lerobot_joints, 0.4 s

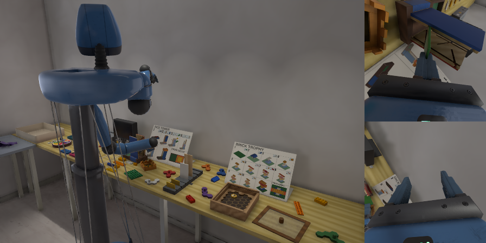R joints -41 74 61 -14 -83 133, 703 256 635, 74 32 -59, 67 -27 69, 70. L joints -23 8 83 -60 -85 8, 549 225 139, 42 76 -50, 5 53 85, 4. Torso joints 747. Base. Camera -803 -1142 881, 78 57 -26, 59 -81 -1
{"right_j1.pos": -41.1, "right_j2.pos": 74.4, "right_j3.pos": 60.8, "right_j4.pos": -14.3, "right_j5.pos": -83.2, "right_j6.pos": 133.5, "right_grip.pos": 74, "left_j1.pos": -23.0, "left_j2.pos": 8.3, "left_j3.pos": 83.4, "left_j4.pos": -60.0, "left_j5.pos": -85.4, "left_j6.pos": 7.7, "left_grip.pos": 4, "t1.pos": 747.0, "forward.pos": 0.0, "left.pos": 0.0, "turn_left.pos": 0.0}

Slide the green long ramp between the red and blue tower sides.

{"right_j1.pos": -41.2, "right_j2.pos": 74.4, "right_j3.pos": 60.8, "right_j4.pos": -14.3, "right_j5.pos": -83.2, "right_j6.pos": 133.5, "right_grip.pos": 74, "left_j1.pos": -22.2, "left_j2.pos": 8.0, "left_j3.pos": 83.2, "left_j4.pos": -60.0, "left_j5.pos": -84.5, "left_j6.pos": 7.7, "left_grip.pos": 0, "t1.pos": 746.9, "forward.pos": 0.0, "left.pos": 0.2, "turn_left.pos": 0.0}
